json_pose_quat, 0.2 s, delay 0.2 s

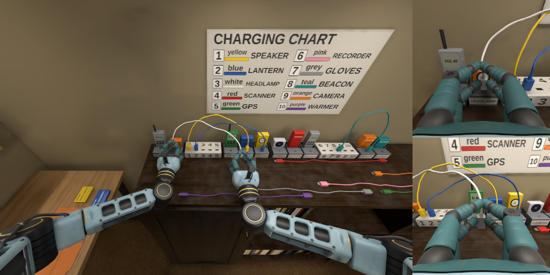R 534 -128 109, 100 0 0, 0 -100 0, 0, tips 19 -3 131, 19 6 132, -19 13 131, -19 -14 130. L 621 143 75, 100 0 1, 0 -100 0, 0, tips 19 2 131, 19 -7 132, -19 -6 130, -19 16 130. Base. Head 0 43. Camera 136 0 577, 73 0 -68, 0 -100 0
{"right": {"position": [0.534, -0.128, 0.109], "rotation": [0.001, -0.708, 0.001, -0.706], "gripper": 0.000, "thumb": [0.019, -0.003, 0.131], "index": [0.019, 0.006, 0.132], "middle": [-0.019, 0.013, 0.131], "ring": [-0.019, -0.014, 0.130]}, "left": {"position": [0.621, 0.143, 0.075], "rotation": [0.001, 0.703, -0.002, 0.711], "gripper": 0.000, "thumb": [0.019, 0.002, 0.131], "index": [0.019, -0.007, 0.132], "middle": [-0.019, -0.006, 0.130], "ring": [-0.019, 0.016, 0.130]}, "base": [0.000, 0.000, 0.000], "head": [0.001, 0.750]}

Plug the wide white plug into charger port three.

{"right": {"thumb": [0.019, 0.025, 0.111], "index": [0.019, -0.036, 0.096], "middle": [-0.019, -0.027, 0.101], "ring": [-0.019, 0.025, 0.103]}, "left": {"position": [0.623, 0.143, 0.066], "rotation": [0.001, 0.704, -0.003, 0.710], "thumb": [0.019, -0.027, 0.110], "index": [0.019, 0.035, 0.098], "middle": [-0.019, 0.030, 0.101], "ring": [-0.019, -0.022, 0.105]}, "head": [0.002, 0.750]}
